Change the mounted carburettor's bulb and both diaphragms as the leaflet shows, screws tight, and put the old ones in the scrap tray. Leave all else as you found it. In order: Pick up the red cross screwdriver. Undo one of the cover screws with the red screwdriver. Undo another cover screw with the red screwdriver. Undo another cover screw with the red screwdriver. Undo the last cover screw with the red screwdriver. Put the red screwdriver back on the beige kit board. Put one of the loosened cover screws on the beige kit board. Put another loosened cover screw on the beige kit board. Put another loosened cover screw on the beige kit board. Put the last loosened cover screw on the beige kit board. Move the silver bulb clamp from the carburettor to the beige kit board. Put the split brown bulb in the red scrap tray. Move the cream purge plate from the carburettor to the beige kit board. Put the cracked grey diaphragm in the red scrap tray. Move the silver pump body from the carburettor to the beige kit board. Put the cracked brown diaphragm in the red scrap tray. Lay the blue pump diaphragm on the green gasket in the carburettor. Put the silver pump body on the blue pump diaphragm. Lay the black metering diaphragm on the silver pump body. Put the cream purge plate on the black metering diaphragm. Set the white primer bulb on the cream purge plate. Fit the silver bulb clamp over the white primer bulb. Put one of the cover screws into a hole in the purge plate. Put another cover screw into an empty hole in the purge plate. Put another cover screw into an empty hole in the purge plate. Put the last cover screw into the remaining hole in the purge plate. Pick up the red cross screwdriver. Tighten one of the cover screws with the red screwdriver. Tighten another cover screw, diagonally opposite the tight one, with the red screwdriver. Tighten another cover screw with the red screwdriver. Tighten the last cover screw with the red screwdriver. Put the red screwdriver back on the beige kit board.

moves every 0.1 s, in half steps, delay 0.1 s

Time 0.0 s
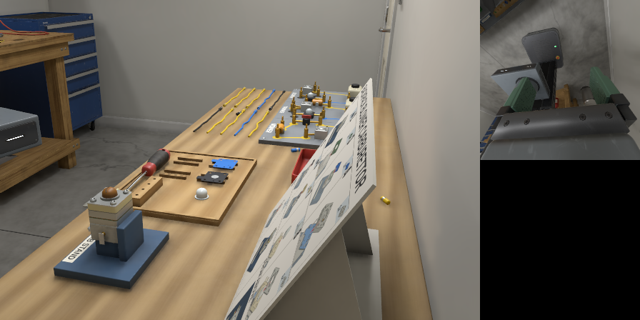C521 R345508406500600500452500412094e323461488

hold
B504500503
B513500510
B527501521
B540501532
B551502540
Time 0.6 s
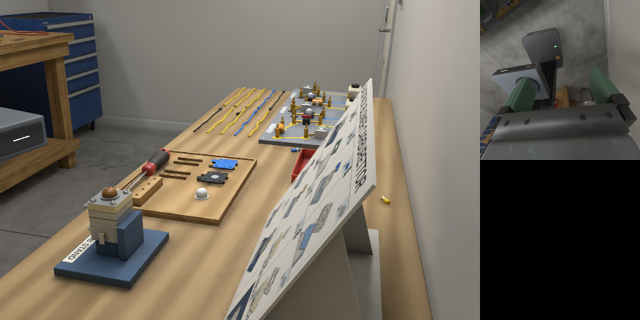C521 R358508404501600500457500410094e332461485

R503500500 B558502545
B562503549
R501500502 B565503549
B562503548
B557502543
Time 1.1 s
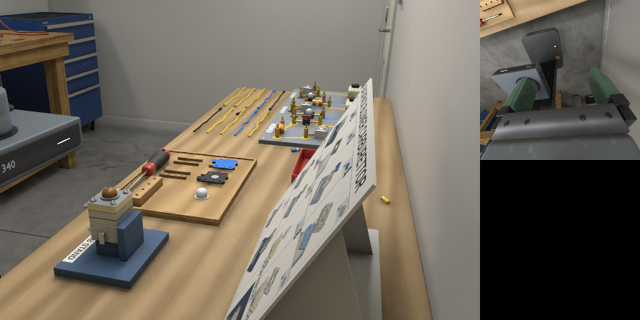C521 R405508401500600500474500404094e365461476

B549502537
B539501529
B526501520
R494498499 B513500509
hold
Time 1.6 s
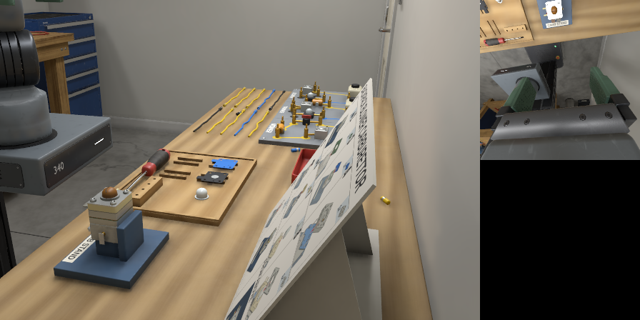C521 R431508403500600500483500401094e383461474

hold
hold
hold
R506508508496496501500
R513518518492488503500
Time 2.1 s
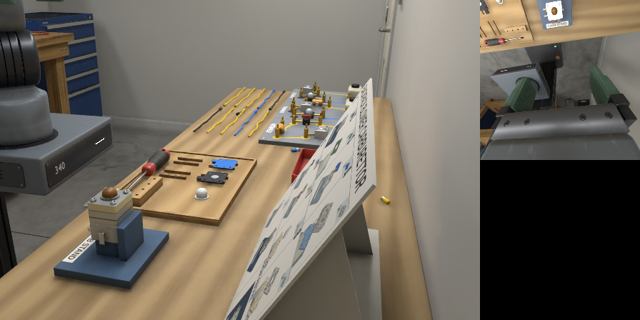C521 R430508403500600499484499401094e383461474

R524534537485478506500
R535550553475468510500
R546566575469458515500
R555576588465450520500
R553580592463448524500
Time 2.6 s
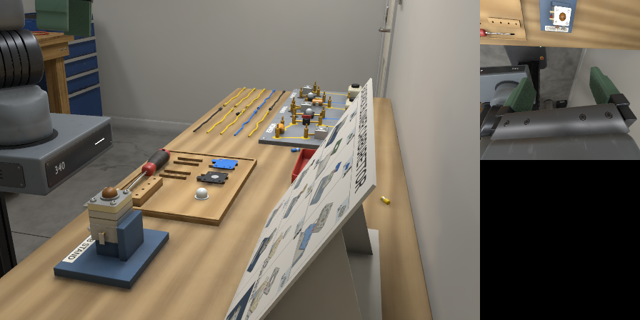C521 R440523419493597475517476404094e377460482

R547576591465452527500
R542572590468456527500
R538568588470458531500
R531564586471462532500
R525560585474466533500
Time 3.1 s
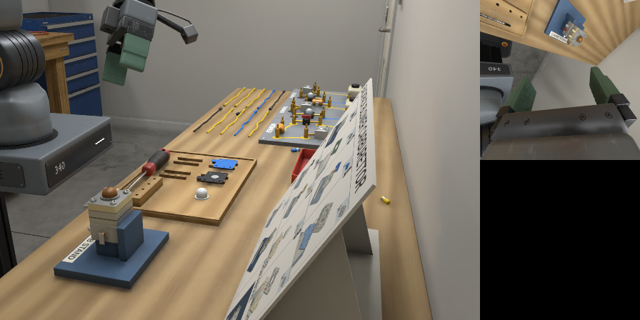C521 R450541443487581443560461430094e383461480

R519556582475468534500
R515552580478472535500
R508548580478474535500
R504546583479476537500
R500548590477476541500
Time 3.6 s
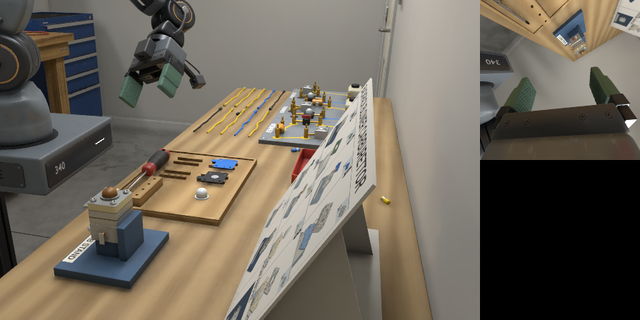C521 R453555465482561423586471458094e404465487

R500552598475478544500
R499552596475480544500
R498550584482486540500
R498546560488492528500
R502542540493496517500
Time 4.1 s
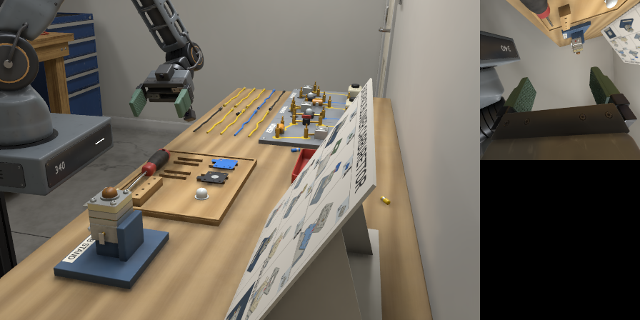C521 R453568488479538410597497476094e422479507

R502536523
R502530513500500503500
R502516506
R501506502
hold
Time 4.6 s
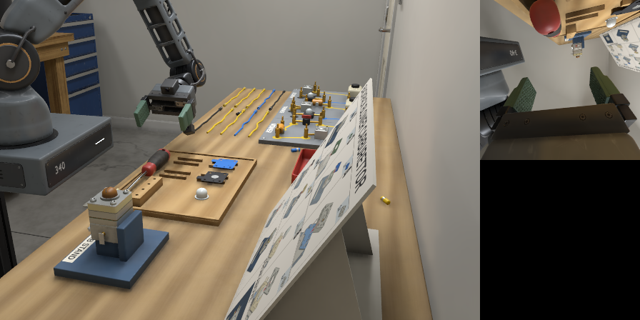C521 R453574491479536409597500477094e426484512

hold
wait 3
R500512497500500500460
R498526494500502500460
R498544490500502500460
R497556485
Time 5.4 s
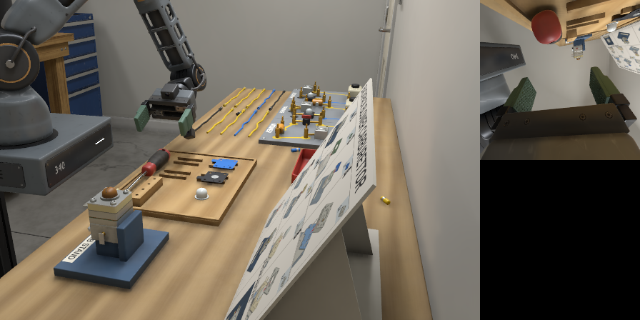C521 R453579490478536409597500476094e429487512

R496554483501500502500
R495542482501500502462
R495534479
R494530477
R493526480
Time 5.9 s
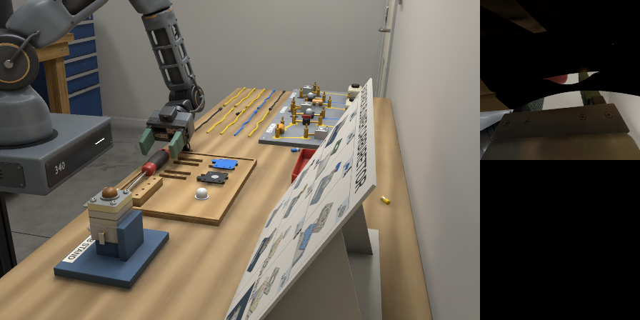C521 R452590485477536409597501476050e435494513

R494520485
R497512492
hold
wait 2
R500500500500500500460
R500500500500500500460
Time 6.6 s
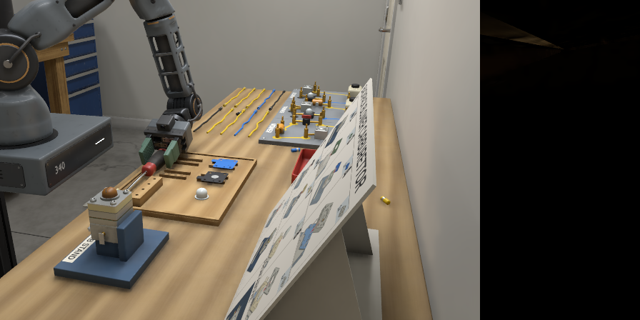C521 R451593483477536409597501476048e436496513

R502500499500500500460
hold
hold
R500500500500500500461
hold
hold
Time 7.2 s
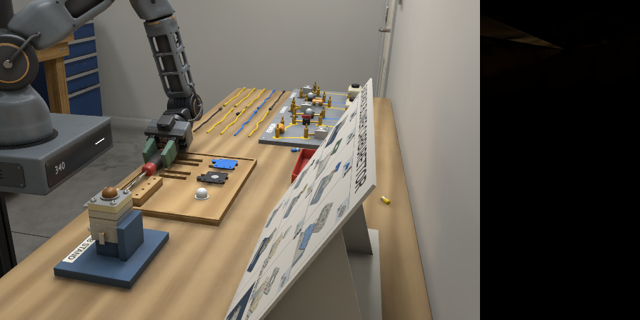C521 R451593483477536409597501476033e436496513

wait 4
R500488500
R500474500
R499456498499502496500
R504444495499506488500
R511436485500514466500
R519434475501524443500
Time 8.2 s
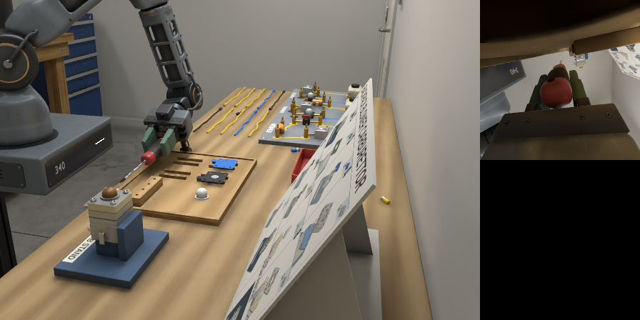C521 R452583482477538410596494473033e430486508

R523432464502538423500
R524430454502548413500
R524428447503554410500
R517426441503558410500
R512426438503562414500
